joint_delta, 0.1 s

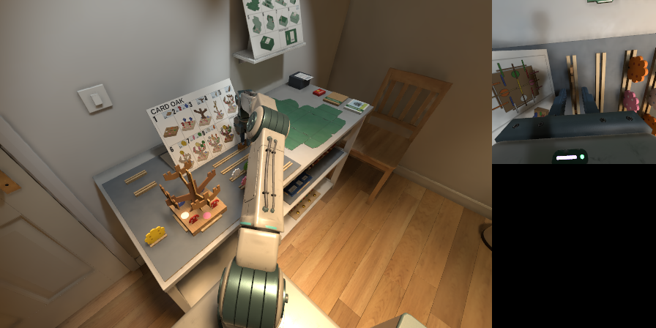R joints 55 64 29 52 -28 70 -121, 562 -472 45, 0 -1 -100, -100 -1 0, 30. Torso joints 510. Base. Camera -18 93 684, 51 -50 -70, -70 -72 0

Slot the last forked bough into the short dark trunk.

R500500500500500500500470 B500500500
